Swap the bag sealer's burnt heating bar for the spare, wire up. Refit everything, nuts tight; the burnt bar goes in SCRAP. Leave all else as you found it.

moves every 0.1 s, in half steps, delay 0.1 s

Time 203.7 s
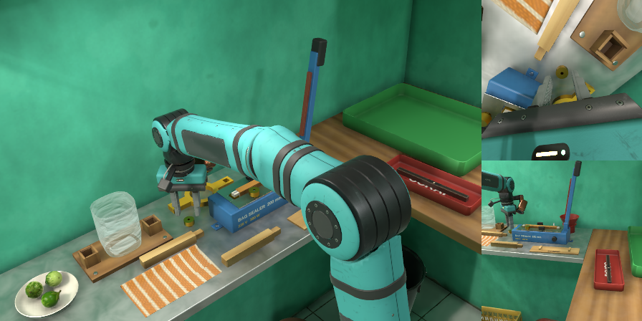C532 R454696502500600500400500509038

R500524496
R499518498
R499512498
R501506497
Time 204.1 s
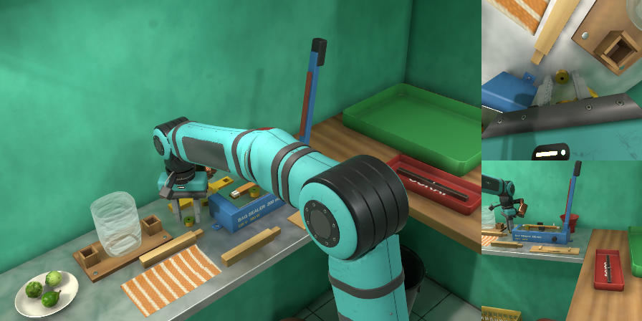C532 R454701501500600500400500509038

hold
hold
R499498498500500500482
R499498498
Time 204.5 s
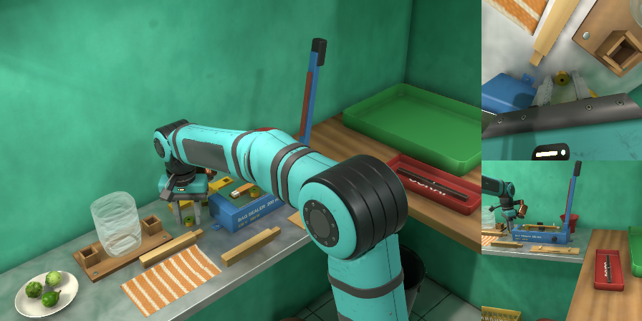C532 R454702501500600500400500509038

hold
hold
hold
R501496497500500500493
R501496497500500500504
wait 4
R501478497
R502452499
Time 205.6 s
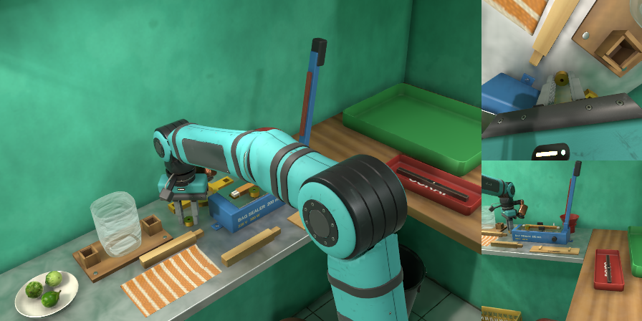C532 R454702501500600500400500509026

R510416503501494502500
R519390510501488502500
R541378523500474500500
R562382538500462500500
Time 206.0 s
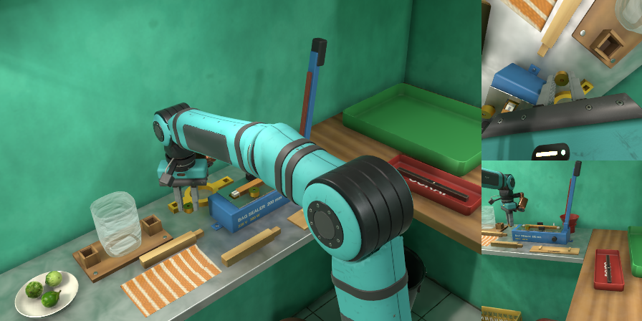C532 R455689502500600500400500505026

R588406555500446500500
R605430566500436500500
R617460574501428497500
R621480577501424497500
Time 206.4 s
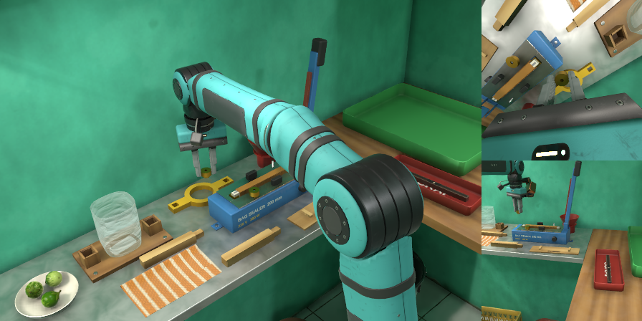C532 R469671512499600500404499474026

R623494578502422499500
R623500578502422499500
R617510572502426499500
R605522564502434499500
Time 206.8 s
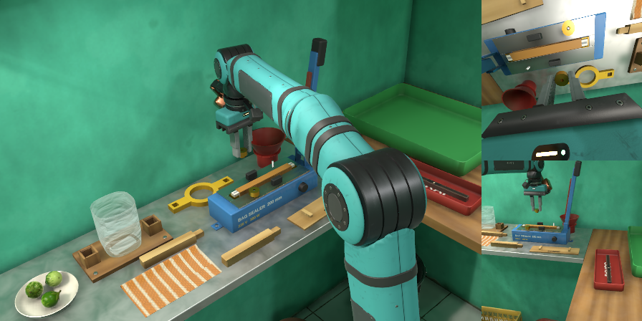C532 R492669528499600500428500431026

R577540547500452500500
R548548529499470498500
R520546512501486497500
R507536502502494499500
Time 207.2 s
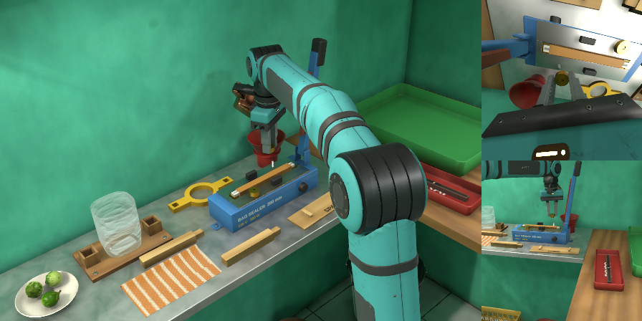C532 R508676538500600500456500410026

R501520497
hold
hold
hold
